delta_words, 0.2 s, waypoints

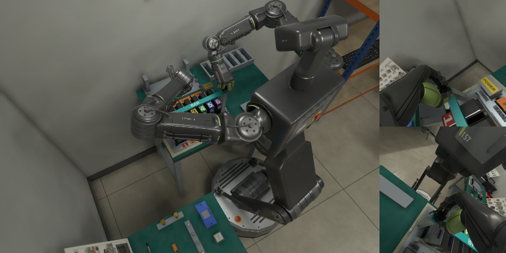R 143 970 816, 1 100 0, 53 -1 -85, 18, tips 9 29 124, 24 63 125, 5 62 125, -10 43 56, -22 42 51. L -144 972 665, 0 100 1, 90 0 44, 16, tips 25 -30 124, 24 -61 125, 5 -61 124, -10 -43 56, -22 -42 51. Base. Camera 1136, -2 85 53, 100 2 0

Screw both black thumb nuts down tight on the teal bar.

R near 1 ccw 12 open 4t500497500i500503500m500504500r500499500l500500500 L near 3 ccw 14 open 5t499503500i500497500m500496500r500500500l501501500 B500500500
